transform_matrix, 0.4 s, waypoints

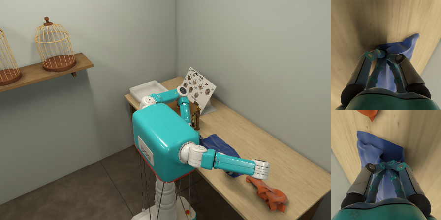R 379 -245 33, 58 1 -81, -59 70 -41, 2, tips 0 -6 123, 7 0 122, 0 10 121, -7 0 123. L 373 99 35, 58 1 -82, 56 72 41, 0, tips 0 5 124, 11 0 123, 0 -5 119, -11 0 124. Base. Camera -559 -982 1353, 41 70 -59, 85 -52 -2
right matrix: -0.564 -0.588 0.580 0.379 -0.717 0.697 0.009 -0.245 -0.410 -0.411 -0.814 0.033; gripper: 0.002; thumb: 0.000 -0.006 0.123; index: 0.007 0.000 0.122; middle: 0.000 0.010 0.121; ring: -0.007 0.000 0.123
left matrix: -0.590 0.565 0.577 0.373 0.697 0.717 0.012 0.099 -0.407 0.409 -0.817 0.035; gripper: 0.000; thumb: 0.000 0.005 0.124; index: 0.011 0.000 0.123; middle: 0.000 -0.005 0.119; ring: -0.011 0.000 0.124
base: 0.000 0.000 0.000

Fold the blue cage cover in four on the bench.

right matrix: -0.590 -0.614 0.524 0.362 -0.721 0.693 0.001 -0.245 -0.364 -0.377 -0.851 0.032; gripper: 0.000; thumb: 0.000 0.017 0.106; index: -0.021 0.000 0.099; middle: 0.000 -0.015 0.102; ring: 0.023 0.000 0.098
left matrix: -0.616 0.589 0.523 0.357 0.700 0.714 0.019 0.100 -0.363 0.378 -0.852 0.034; thumb: 0.000 -0.019 0.106; index: -0.021 0.000 0.098; middle: 0.000 0.015 0.103; ring: 0.022 0.000 0.098
